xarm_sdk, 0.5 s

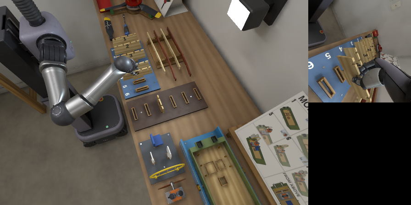R 395 -245 110, 35 -8 -93, -1 100 -8, 1, tips 13 33 104, 17 47 103, 4 46 101, -10 55 102. Base. Camera 333 -822 843, 12 46 -88, 95 -32 -4
arm.set_servo_cartesian([395.0, -244.7, 110.3, -174.9, 20.4, -177.6])
arm.set_gripper_position(13)
arm.move_thumb(13.4, 32.9, 104.3)
arm.move_index(17.4, 47.3, 103.3)
arm.move_middle(4.0, 46.1, 101.0)
arm.move_ring(-10.4, 55.2, 102.2)
base.move(0.0, 0.0, 0.0)

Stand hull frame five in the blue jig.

arm.set_servo_cartesian([399.5, -232.8, 85.9, -175.0, 20.3, -174.8])
arm.set_gripper_position(0)
arm.move_thumb(13.7, 43.9, 100.6)
arm.move_index(17.6, 42.6, 101.2)
arm.move_middle(4.1, 41.7, 98.6)
arm.move_ring(-10.4, 55.1, 102.3)
